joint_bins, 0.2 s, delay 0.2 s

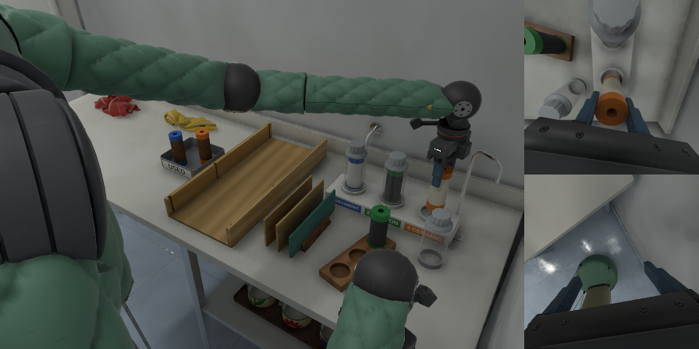R joints -10 27 -8 133 28 -115 27, 455 -295 131, 0 0 -100, 0 -100 0, 110. L joints 63 6 -69 57 -122 89 143, 941 -71 170, 0 0 -100, 99 13 0, 44. Torso joints 943. Base. Camera 113 -533 804, 44 69 -58, 82 -57 -6

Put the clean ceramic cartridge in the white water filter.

128 128 128 128 128 128 128 255 127 127 127 125 127 125 127 77 128 128 128 128
